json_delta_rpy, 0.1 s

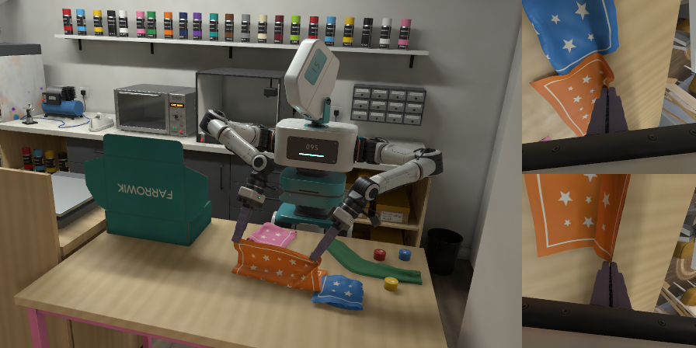R 589 -162 109, 44 -19 -88, 88 -10 46, 2. L 618 101 109, 35 -48 -80, 88 -11 46, 2. Base. Camera 1767 224 747, -92 -24 -32, -27 96 4

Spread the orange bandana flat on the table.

{"right": {"position": {"x": 11.2, "y": -1.1, "z": 2.5}, "rotation": {"roll": 0.2, "pitch": 1.7, "yaw": 0.0}, "grip": 0.00}, "left": {"position": {"x": 11.1, "y": -1.2, "z": 2.6}, "rotation": {"roll": 0.2, "pitch": 1.4, "yaw": 0.0}, "grip": 0.00}}
